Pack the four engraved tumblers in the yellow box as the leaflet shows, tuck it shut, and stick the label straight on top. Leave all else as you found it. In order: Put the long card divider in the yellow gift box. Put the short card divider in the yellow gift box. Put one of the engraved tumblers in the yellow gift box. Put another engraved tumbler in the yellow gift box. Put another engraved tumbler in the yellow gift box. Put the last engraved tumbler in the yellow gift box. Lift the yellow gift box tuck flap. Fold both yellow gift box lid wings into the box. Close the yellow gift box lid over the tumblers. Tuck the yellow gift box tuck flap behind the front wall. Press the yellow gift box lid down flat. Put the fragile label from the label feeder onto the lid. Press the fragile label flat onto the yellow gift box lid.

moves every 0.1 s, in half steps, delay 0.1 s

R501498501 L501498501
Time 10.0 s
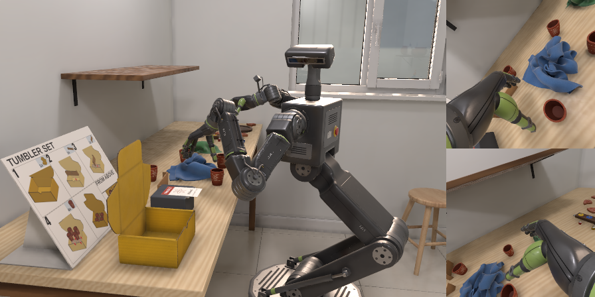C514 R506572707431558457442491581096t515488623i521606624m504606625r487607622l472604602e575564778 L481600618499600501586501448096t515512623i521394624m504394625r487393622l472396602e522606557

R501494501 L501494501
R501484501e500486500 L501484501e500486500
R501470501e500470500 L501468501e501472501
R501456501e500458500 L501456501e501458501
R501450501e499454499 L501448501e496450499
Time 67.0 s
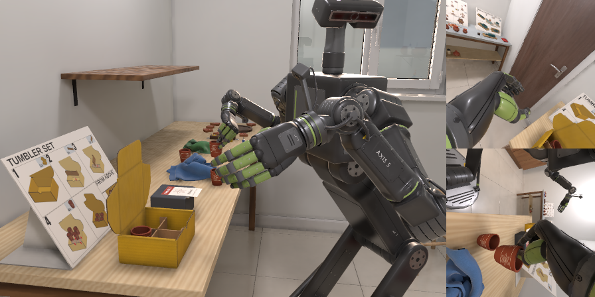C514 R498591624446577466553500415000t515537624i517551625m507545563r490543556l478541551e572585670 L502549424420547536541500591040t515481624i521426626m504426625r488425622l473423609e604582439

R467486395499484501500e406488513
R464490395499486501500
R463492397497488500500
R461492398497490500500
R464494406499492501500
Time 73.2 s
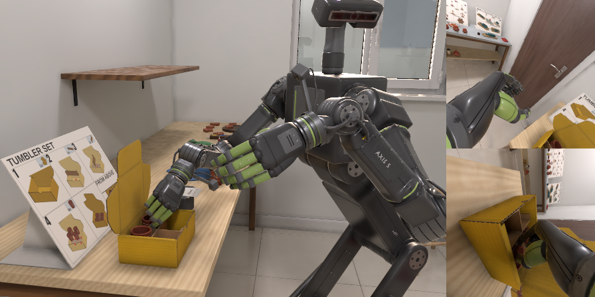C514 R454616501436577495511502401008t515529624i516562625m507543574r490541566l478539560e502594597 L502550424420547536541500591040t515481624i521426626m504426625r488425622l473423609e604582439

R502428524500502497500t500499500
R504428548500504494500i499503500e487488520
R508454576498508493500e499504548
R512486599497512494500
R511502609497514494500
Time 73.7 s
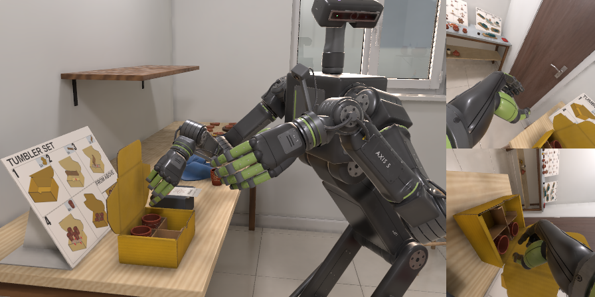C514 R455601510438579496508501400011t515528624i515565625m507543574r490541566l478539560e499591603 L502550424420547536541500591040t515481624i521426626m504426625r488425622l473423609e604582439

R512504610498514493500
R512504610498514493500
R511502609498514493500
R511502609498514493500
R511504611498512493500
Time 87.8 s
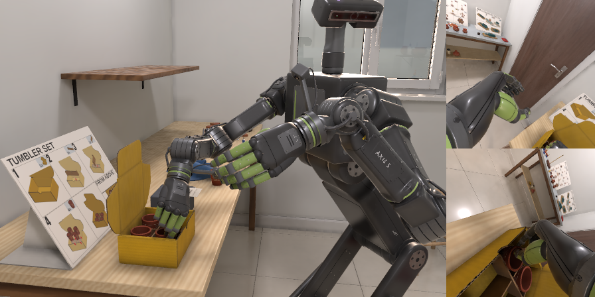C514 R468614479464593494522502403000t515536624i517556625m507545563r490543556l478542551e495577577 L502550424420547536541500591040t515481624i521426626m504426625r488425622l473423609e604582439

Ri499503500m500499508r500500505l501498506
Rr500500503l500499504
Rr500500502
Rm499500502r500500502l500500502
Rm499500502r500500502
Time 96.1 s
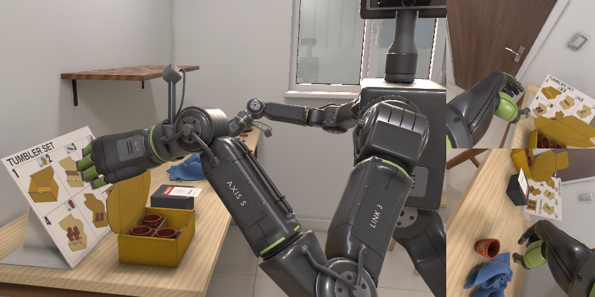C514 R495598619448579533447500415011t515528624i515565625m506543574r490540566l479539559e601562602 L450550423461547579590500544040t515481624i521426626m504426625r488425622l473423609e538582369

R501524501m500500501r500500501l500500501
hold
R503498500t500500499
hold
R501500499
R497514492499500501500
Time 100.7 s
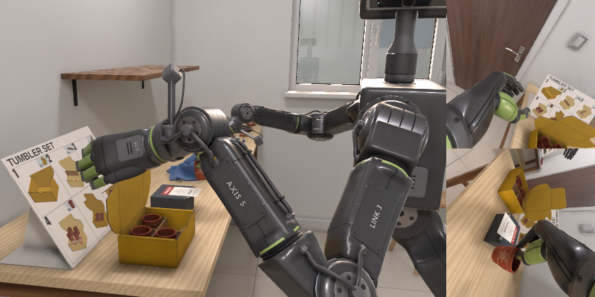C514 R481593561443579523462500407000t515535625i517549625m506545563r490542556l478542551e587567597 L450550423461547579590500544040t515481624i521426626m504426625r488425622l473423609e538582369

R485476396500490500500
R485478396500488500500
R484484394499488501500
R482492396499490501500
R484502394500492500500
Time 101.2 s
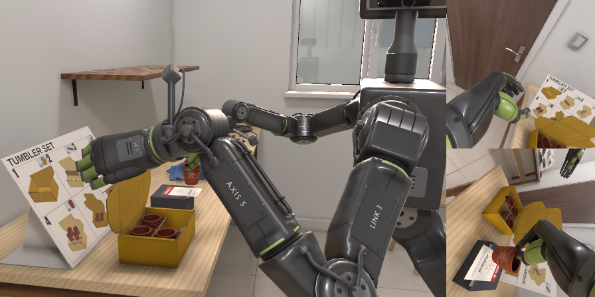C514 R476588532441579518472500404000t515535625i517549625m506545563r490542556l478542551e571568589 L450550423461547579590500544040t515481624i521426626m504426625r488425622l473423609e538582369

R482510396500492500500
R482516399499492501500
R484520403499492501500t502514495r500501499
R487518420500494500500
R492514441500496500500
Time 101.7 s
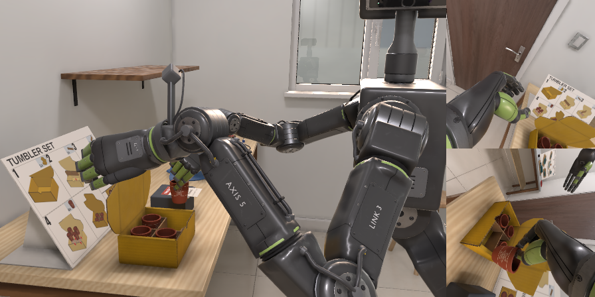C514 R470592505440579513479500402000t515535625i517549625m506545563r490543556l478542551e556572574 L450550423461547579590500544040t515481624i521426626m504426625r488425622l473423609e538582369

R498506470
R503500491499498501500
hold
Ri501494498
hold
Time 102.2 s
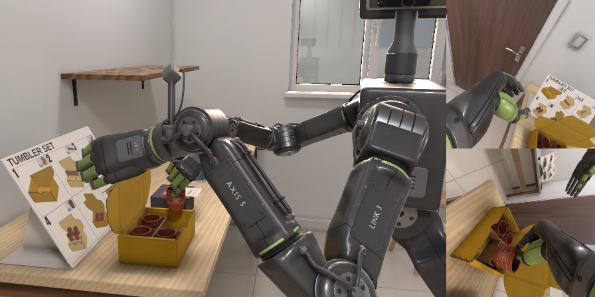C514 R469594499440579512480500402000t515535624i517549625m506545563r490543556l478542551e552573568 L450550423461547579590500544040t515481624i521426626m504426625r488425622l473423609e538582369

hold
R501520493504500498500
R500546486507500498500
R501564487
R503566497503500500500
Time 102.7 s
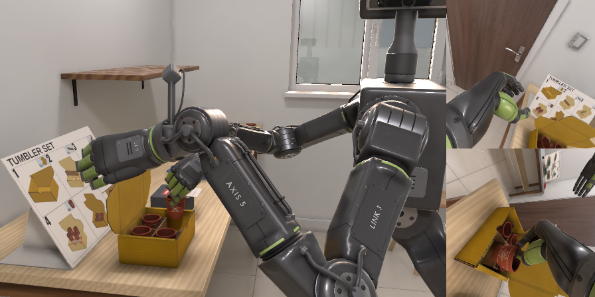C514 R469601497440579515480503402000t516536624i517550625m506545563r490543556l478542551e552575566 L450550423461547579590500544040t515481624i521426626m504426625r488425622l473423609e538582369

R504558501
R503544503
R501532501
R503524500t501511497i500494498
R503510500t500504499i500498499
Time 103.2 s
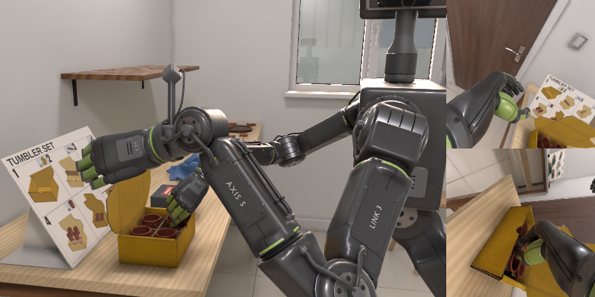C514 R469614497440579515480504402000t516536624i517550625m506545563r490543556l478542551e555581564 L450550423461547579590500544040t515481624i521426626m504426625r488425622l473423609e538582369

Rt500499500i500501500
Rt500497500i500503501
R503498503t500495499i500506501
Rt500493499i498516500m500499505r500498504l500498504
Rt500495500i498512500m500499506r500499503l500499503
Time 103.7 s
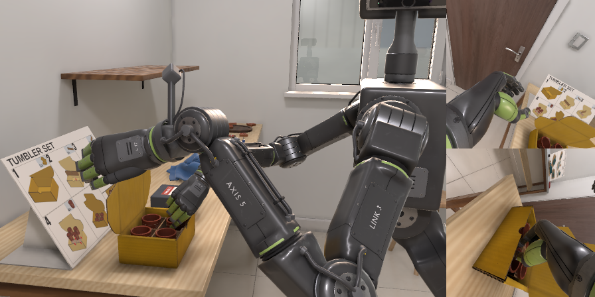C514 R469615497440579515480504402002t515532624i517552626m506545563r490543556l478542551e555581564 L450550423461547579590500544040t515481624i521426626m504426625r488425622l473423609e538582369

Rt500501501i499507499m500500506r500498507l501498506
Rm500501504r500499504l501499504
Rt500504500m500500502l500500503
Rm500500502r500500502l500500502
Rm500500502r500500502l500500502
Ri499499500m500500502r500500502
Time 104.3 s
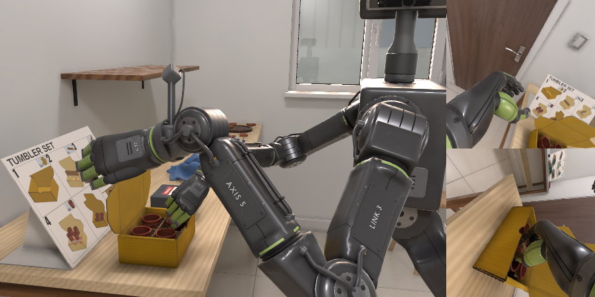C514 R469615497440579515480504402006t515532624i516562626m506544571r490540563l478540558e555581564 L450550423461547579590500544040t515481624i521426626m504426625r488425622l473423609e538582369

R503494500m500500502r500500502
R503470500r500500502l501500501
R503442500
R513418498499502501500m500499501
R525406493
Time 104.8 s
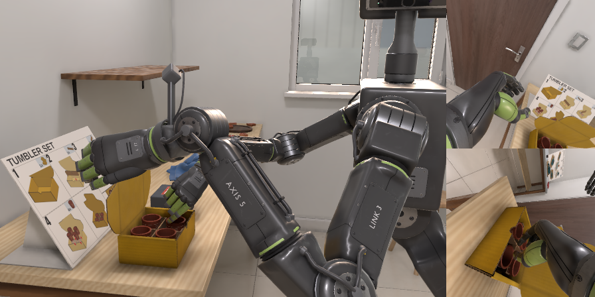C514 R469607496440579515480504402005t515532624i515561626m506544573r490540566l479539560e554579565 L450550423461547579590500544040t515481624i521426626m504426625r488425622l473423609e538582369

R545406487m500499501
R560420482
R556438484
R543454489
R525476493
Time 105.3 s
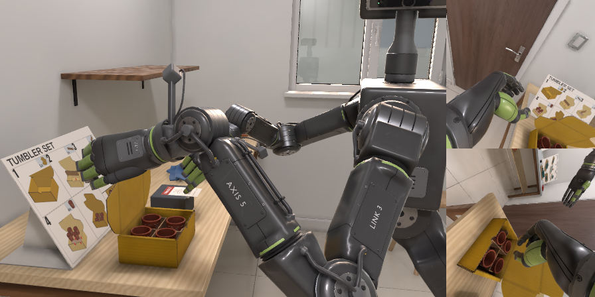C514 R481586492440578515480503402005t515532624i515561626m506543574r490540566l479539560e552572568 L450550423461547579590500544040t515481624i521426626m504426625r488425622l473423609e538582369

hold
hold
hold
Ri500501500
Rt514505500i500510501m500500502r500500501
Rt538522491i500539498m498512532r500500517l500499506
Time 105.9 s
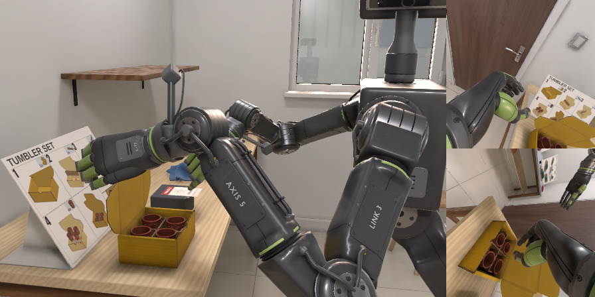C514 R483585492440579515480504402005t515532624i515561626m506543574r490540566l479539560e551571568 L450550423461547579590500544040t515481624i521426626m504426625r488425622l473423609e538582369

Rt548539477i502565485m495555551r496527548l496507529
Rt536552462i508565475m495599530r492578546l488539544
Rt505554456i509544474m500598496r493598517l479576523
Rt493536469i509520483r497574489l484575497
Rt492516485i505508492l494544485
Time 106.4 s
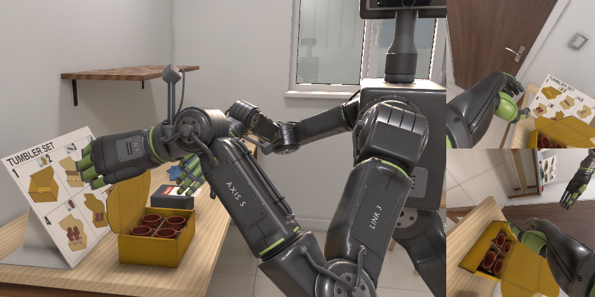C514 R483585492440579515480504402034t569585589i522635605m502633618r483608620l465574605e551571568 L450550423461547579590500544040t515481624i521426626m504426625r488425622l473423609e538582369

Rt492505498m501505495r500510491l500514490
Ri501502498r499507493l500505495 Li500499500
Lt515494500i501490500m500495501r500499500
Rr500503497l500503497 Lt541473493i502467495m500474503r499488501l499496500
Rt500500499 Lt552452477i504449486m500451497r498465498l495485497
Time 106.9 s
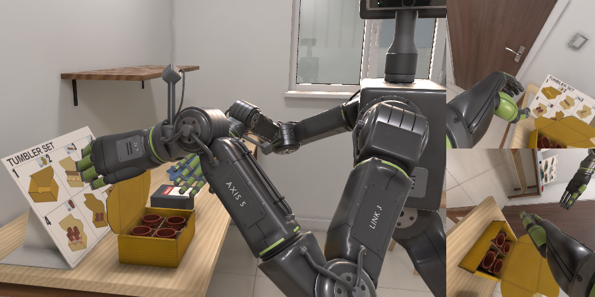C514 R483585492440579515480504402030t556603575i527643597m504654602r482643599l460622586e551571568 L450550423461547579590500544041t518480625i521424626m504425626r488425622l473423609e538582369

Lt537437461i505445474m500436482r496446488l491471490
Lt502437454i503467481m500452479r496446477l490463481
Lt488459469i502486488m500471480r497466479l492471481
Lt490482485i501493492m500487488r499485487l496485487
Lt494494496r500495494l498493493
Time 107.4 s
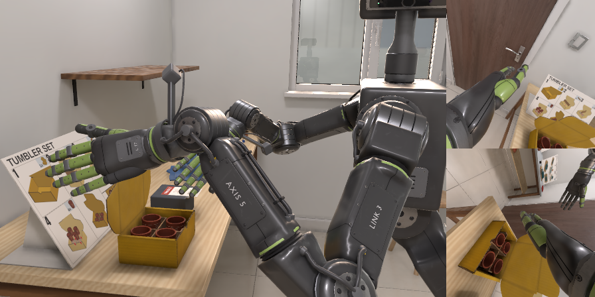C514 R483585492440579515480504402030t556603574i527644597m504654602r483644598l460623585e551571568 L450550423461547579590500544030t563402578i526362603m504353609r483361604l462384593e538582369

R501496501499502501500 L502500504t496497499
R493492502490510502500 L496508521504500496500r500499498l500498498
R483488501482518502500 L489520544510500490500t497499501i500499500l500499499
R479486502477524504500 L482532566515500487500t501501501l500499498
R477486501476526505500 L477540580518500484500l500500499
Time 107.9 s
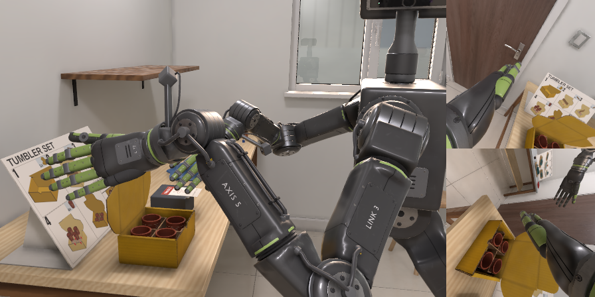C514 R481584492441579514473497404030t556603574i527644597m504654602r483644598l460623585e551573567 L448552427463546581590495544030t556396574i527357596m504347602r483356598l460377585e536583371

R477484501476528505500 L475542586521500481500t501500500
R479484502476528505500 L475542586521500481500t498499500l500501501
R480482501476526505500 L477544586521500481500l500501501
R480484501476526505500 L477542586519500482500
R482484502475526507500 L476542587518500481500t498499500l499497496
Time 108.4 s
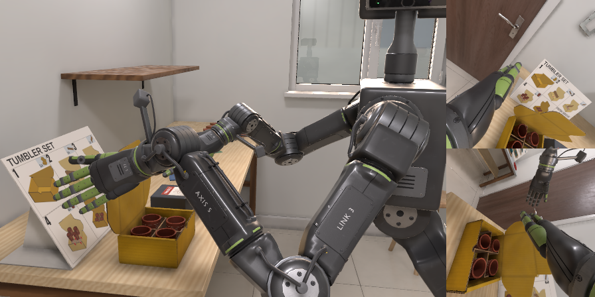C514 R474580492441580512450475417030t556603574i527644597m504654602r483644598l460623585e553579563 L441564450471536589587471540030t556396575i527356597m504347602r483355597l461380589e527590387

R482486502475526507500 L477542583518500481500t499500500
R483486501476526505500 L482534569516500485500
R483486501476528505500e502520469 L489522547511500491500t501500500
R483484501476528505500 L495510523505500494500
R484486499476526505500 L500502508501500499500
